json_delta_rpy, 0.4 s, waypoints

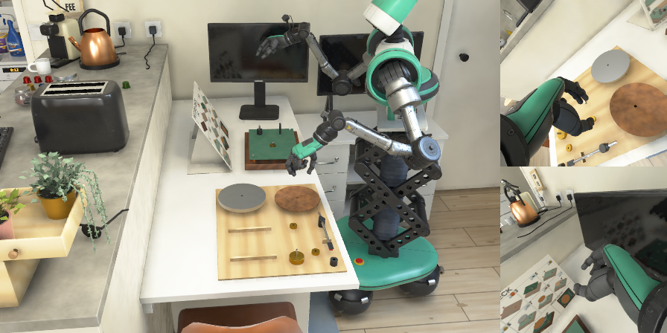R 604 -199 382, 59 50 -64, 65 -76 1, 20, tips 14 23 124, 15 71 126, 7 44 74, -10 40 66, -22 39 59. L 327 508 196, 0 -1 -100, -97 -25 0, 37, tips 15 -21 124, 23 -73 125, 7 -73 125, -10 -40 66, -22 -39 60. Base. Camera 184 1952 1034, 19 -85 -49, -98 -21 -2

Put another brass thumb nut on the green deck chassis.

{"right": {"position": {"x": 0.2, "y": -0.1, "z": -0.1}, "grip": 0.21, "thumb": {"thumb_x": 0.1, "thumb_y": 0.1, "thumb_z": 0.0}, "index": {"index_x": -0.1, "index_y": -0.3, "index_z": 0.0}, "middle": {"middle_x": -0.1, "middle_y": 0.1, "middle_z": 0.2}, "ring": {"ring_x": -0.1, "ring_y": 0.1, "ring_z": -0.7}, "little": {"little_x": 0.4, "little_y": -0.1, "little_z": -0.6}}, "left": {"position": {"x": -24.6, "y": 85.0, "z": -20.3}, "rotation": {"roll": 0.4, "pitch": -0.2, "yaw": 25.8}, "thumb": {"thumb_x": 0.1, "thumb_y": 0.4, "thumb_z": -0.1}, "index": {"index_x": 0.0, "index_y": -0.2, "index_z": 0.0}, "middle": {"middle_x": 0.0, "middle_y": 0.1, "middle_z": 0.3}, "ring": {"ring_x": 0.0, "ring_y": 0.0, "ring_z": 0.1}, "little": {"little_x": 0.6, "little_y": -0.1, "little_z": -0.8}}, "base": {"forward": 0.2, "left": 0.1, "turn_left": 0.0}}
